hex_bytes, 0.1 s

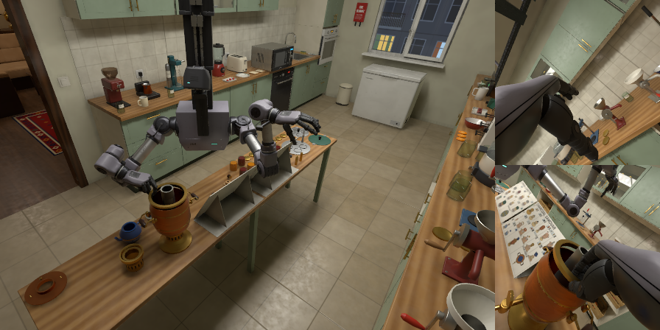R -413 796 946, 30 95 -1, 95 -30 -2, 7, tips 16 37 123, 21 59 126, 5 58 125, -12 43 56, -28 40 51. L 249 493 957, 69 69 -21, -56 69 46, 96, tips 15 12 123, 26 -105 124, 5 -106 125, -16 -106 122, -40 -102 103. Base. Camera 1117, 2 55 83, 100 -4 0

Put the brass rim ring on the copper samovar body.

800800800800800800FFF800800800800800800800800800800800800800800800800800800800800800000800800800800800800800800800800800800800800800800800800
